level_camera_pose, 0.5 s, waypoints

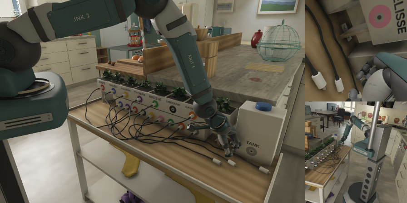R 292 459 586, 30 87 -39, 68 9 73, 13, tips 17 28 106, 17 68 107, 6 43 74. Base. Camera 504, 0 39 92, 100 1 0
R573615396530587461568509573013t500500500i500500500m500500500 B500500500

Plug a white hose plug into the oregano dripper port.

R573621397530588464570505571013t500499500i500499500m500500501
